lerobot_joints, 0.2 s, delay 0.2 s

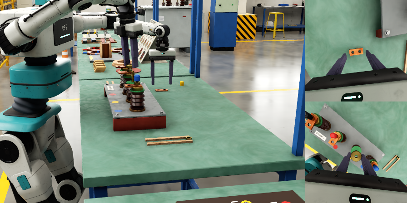R joints 121 11 -101 94 -63 79 28, 413 26 218, 6 7 -100, 77 -64 0, 43. L joints 90 66 -97 86 -90 83 -53, 480 436 46, 0 0 -100, -95 -30 0, 79. Torso joints 369. Base. Camera 761 -1531 532, -16 95 -28, 99 17 0
{"right_j1.pos": 120.6, "right_j2.pos": 11.3, "right_j3.pos": -101.3, "right_j4.pos": 93.6, "right_j5.pos": -62.7, "right_j6.pos": 79.2, "right_j7.pos": 28.0, "right_grip.pos": 34, "left_j1.pos": 89.7, "left_j2.pos": 66.2, "left_j3.pos": -96.6, "left_j4.pos": 85.8, "left_j5.pos": -89.7, "left_j6.pos": 83.2, "left_j7.pos": -52.6, "left_grip.pos": 61, "t1.pos": 369.5, "forward.pos": 0.0, "left.pos": 0.0, "turn_left.pos": 0.0}

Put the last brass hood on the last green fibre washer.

{"right_j1.pos": 119.3, "right_j2.pos": 10.4, "right_j3.pos": -102.2, "right_j4.pos": 93.2, "right_j5.pos": -64.2, "right_j6.pos": 77.6, "right_j7.pos": 28.2, "right_grip.pos": 27, "left_j1.pos": 89.6, "left_j2.pos": 66.2, "left_j3.pos": -96.6, "left_j4.pos": 85.8, "left_j5.pos": -89.7, "left_j6.pos": 83.2, "left_j7.pos": -52.6, "left_grip.pos": 61, "t1.pos": 369.5, "forward.pos": -0.2, "left.pos": 0.0, "turn_left.pos": 0.0}
